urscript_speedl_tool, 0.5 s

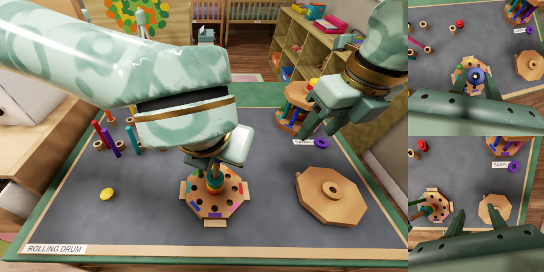R 226 250 251, -3 99 14, 98 0 21, 51. L 26 261 210, 20 87 45, 91 0 -41, 36. Base. Head 0 46. Camera 440, 0 73 69, 100 0 0

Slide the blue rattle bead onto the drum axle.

speedl(in_tool([0.000, 0.000, 0.000, 0.00, 0.00, 0.00]), a=5) # right
rq_move(137) # right
speedl(in_tool([-0.038, 0.001, 0.064, 0.00, 0.00, 0.00]), a=5) # left
rq_move(194) # left
set_base([0.000, 0.000, 0.000])
set_head([0.00, 0.00])
